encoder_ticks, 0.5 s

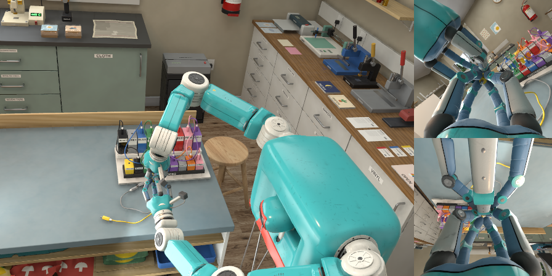R joints 91 64 -80 112 89 -105 106, 429 -309 232, 4 -42 -91, 75 -59 30, 6, tips 0 -12 123, 13 0 123, 0 7 120, -6 0 120. L joints 70 -2 -82 57 -131 -32 -69, 428 -282 218, 8 -96 25, -100 -8 0, 9, tips 0 12 122, 10 0 123, 0 -11 122, -11 0 123. Torso joints 512. Base. Camera 623 744 1123, -27 -78 -56, -96 24 12
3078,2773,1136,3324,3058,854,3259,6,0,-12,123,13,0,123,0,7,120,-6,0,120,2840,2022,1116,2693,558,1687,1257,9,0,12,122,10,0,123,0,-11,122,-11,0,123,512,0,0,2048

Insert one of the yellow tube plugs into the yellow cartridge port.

3103,2776,1114,3320,3073,863,3254,22,0,-20,123,19,0,123,0,19,123,-19,0,123,2841,2022,1117,2695,558,1687,1257,0,0,5,119,-2,1,117,0,-6,120,1,1,117,511,0,0,2048
